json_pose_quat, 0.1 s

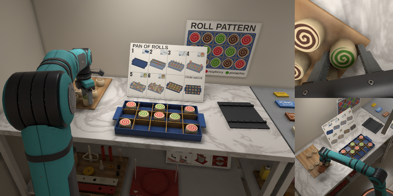R 729 144 40, 0 0 -100, -74 -67 0, 55. Base. Camera -149 -205 599, 85 4 -52, 6 -100 2
{"arm": {"position": [0.729, 0.144, 0.040], "rotation": [0.000, -0.914, 0.405, 0.001], "gripper": 0.055}, "base": [0.000, 0.000, 0.000]}

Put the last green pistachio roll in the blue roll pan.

{"arm": {"position": [0.729, 0.144, 0.039], "gripper": 0.052}}
